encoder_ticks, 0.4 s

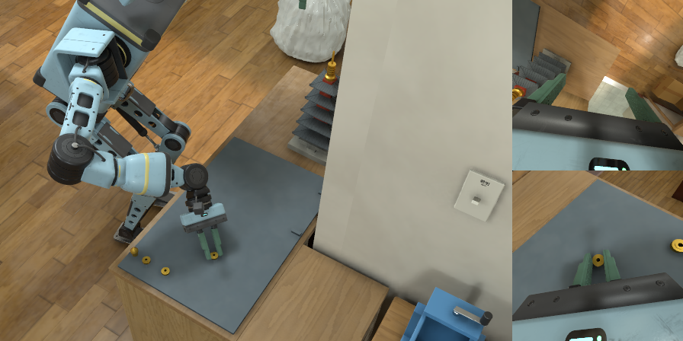R joints 130 79 -120 111 -149 71 103, 517 -563 783, 47 -57 -67, -77 -64 0, 21. L joints 151 22 -84 64 108 -115 48, 566 162 1130, 0 0 -100, 0 100 0, 110. Torso joints 315. Base. Camera 854 -1401 2143, -17 64 -75, 96 29 2
3526,2952,680,3316,356,2852,3219,21,3765,2294,1087,2779,3277,741,2592,110,315,0,0,2048

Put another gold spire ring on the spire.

3588,2943,707,3365,416,2921,3168,12,3764,2295,1086,2780,3277,743,2592,110,316,0,0,2048
